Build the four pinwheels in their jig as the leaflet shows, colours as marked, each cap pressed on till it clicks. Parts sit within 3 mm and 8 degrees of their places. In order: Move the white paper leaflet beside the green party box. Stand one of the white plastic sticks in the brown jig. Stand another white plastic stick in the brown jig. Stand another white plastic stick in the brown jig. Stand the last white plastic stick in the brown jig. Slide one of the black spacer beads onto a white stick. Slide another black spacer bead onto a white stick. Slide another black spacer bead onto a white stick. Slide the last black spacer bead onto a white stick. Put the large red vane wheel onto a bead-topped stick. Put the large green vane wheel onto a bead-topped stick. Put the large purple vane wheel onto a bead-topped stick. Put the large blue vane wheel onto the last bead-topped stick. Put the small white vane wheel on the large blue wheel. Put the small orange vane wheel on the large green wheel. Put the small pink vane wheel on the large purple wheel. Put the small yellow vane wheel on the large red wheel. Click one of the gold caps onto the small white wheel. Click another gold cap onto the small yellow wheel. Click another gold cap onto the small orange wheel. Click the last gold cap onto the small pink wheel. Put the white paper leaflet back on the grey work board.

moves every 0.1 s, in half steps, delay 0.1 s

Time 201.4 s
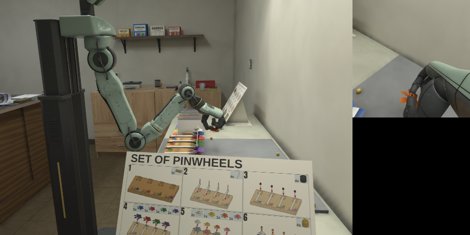C512 R544594597509598520600491496001t522541628i524568630m508554576r487552567e446599578

R424476439500482504500
R431484443501482503500
R444494452501484503500
R457502461500488504500
R475510475
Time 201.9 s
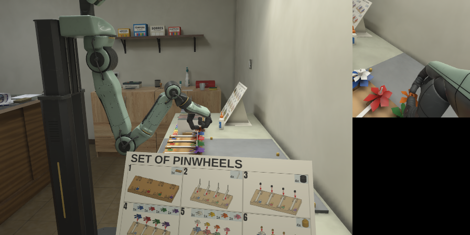C512 R525590582505598521599492511001t522541628i524568630m508554576r487552567e437601572

R488514489501498503500
R496510495
hold
R500500500
hold
hold
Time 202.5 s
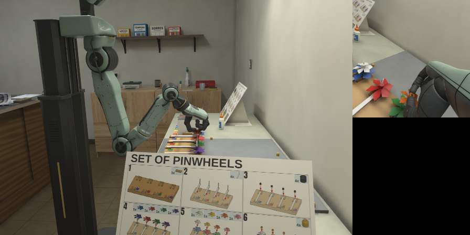C512 R522592580504598522599493513001t522541628i524568630m508554576r487552567e434602571

R500502500
R499506502
R499508502
R500510500
R500510500
R500510500
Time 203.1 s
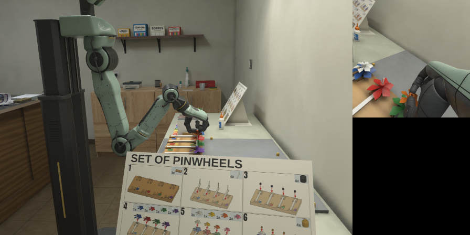C512 R522593580504598522599493513001t522541628i524568630m508554576r487552567e433602571

R500510500t501505499i501494497
R500510500
R500510500
R500510500
R500510500
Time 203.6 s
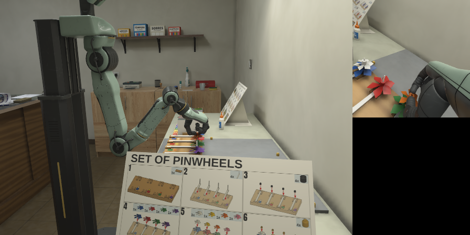C512 R522596580504598522599493513001t522541628i525568630m508554576r487552567e430603572

R500512500
R500512500
R500510500
R500510500
R500508500
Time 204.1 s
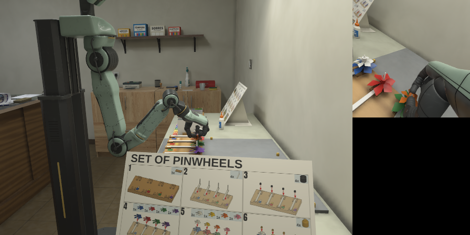C512 R522599580504598522599493513001t522541629i525568630m508554576r487552567e428603572

R500504500
R500502500
hold
hold
R500500500500498500500t501504499i501496498
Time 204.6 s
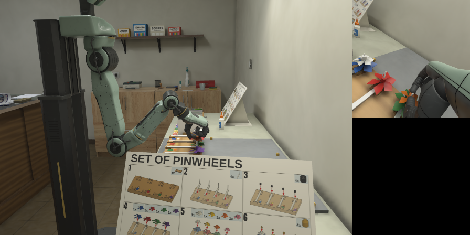C512 R522600580504598522599493513001t522541629i525568630m508554576r487552567e427603572

Rt500501499i500499499
Rt500499500i500501500
hold
Rt500499500i500501500
R500498500t500499500i500501500
R500492500t500497500i499503500
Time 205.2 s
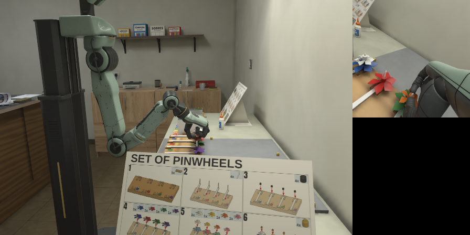C512 R522600580503598522599493514003t522539629i524570631m508554576r487552567e427603572

R501484498t500493501i499508500m500499504r500498504
R503476495500502500500t500494500m500500507r500497507
R507470488500506500500t500498500m500500507r500497509
R518474471502510501500m500500507r500498508
R529482454504516502500m500499506
